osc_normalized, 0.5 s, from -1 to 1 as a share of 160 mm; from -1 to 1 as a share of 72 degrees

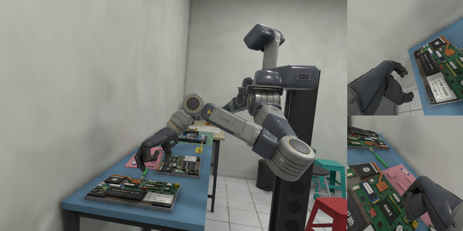R 494 -121 64, 1 15 -99, 88 47 8, 0, tips 21 45 81, 17 48 125, 6 43 74, -10 40 66, -22 39 60. L 434 426 152, 0 0 -100, -98 -20 0, 52, tips 15 -13 124, 24 -80 125, 7 -80 125, -10 -40 66, -22 -39 60. Base. Camera 259 1136 404, 17 -98 -11, -98 -18 7

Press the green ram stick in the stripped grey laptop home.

[-0.003, -0.002, -0.037, 0.019, -0.028, 0.132, 1.00, 0.000, 0.000, 0.000, 0.000, 0.000, 0.000, 0.000, 0.000, 0.000, 0.000, 0.000, 0.000, 0.000, 0.000, 0.000, 0.000, 0.000, 0.000, 0.000, 0.000, 0.000, -0.08, 0.000, 0.000, 0.000, 0.000, 0.000, 0.000, 0.000, 0.000, 0.000, 0.000, 0.000, 0.000, 0.000, 0.000, 0.000, 0.000, 0.000, 0.000]
